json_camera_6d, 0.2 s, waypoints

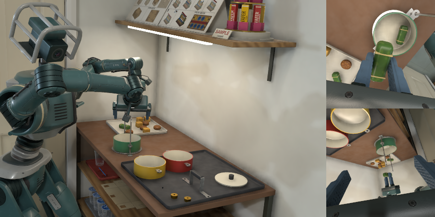R -121 28 1574, -9 49 87, -100 -3 -9, 110. L -146 -14 2019, -6 97 25, -72 14 -68, 25. Base. Camera 725, 5 -97 -26
{"right": {"position": [-0.121, 0.028, 1.574], "rotation": [0.016, 0.872, -0.489, -0.996, -0.031, -0.087], "gripper": 0.110}, "left": {"position": [-0.146, -0.014, 2.019], "rotation": [0.688, 0.221, -0.691, -0.724, 0.136, -0.677], "gripper": 0.025}, "base": [0.000, 0.000, 0.000]}

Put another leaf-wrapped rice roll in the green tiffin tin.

{"right": {"position": [-0.121, 0.028, 1.574], "rotation": [0.015, 0.872, -0.489, -0.996, -0.032, -0.087], "gripper": 0.110}, "left": {"position": [-0.148, 0.035, 2.014], "rotation": [0.695, 0.223, -0.684, -0.717, 0.132, -0.685], "gripper": 0.024}, "base": [0.000, 0.000, 0.000]}
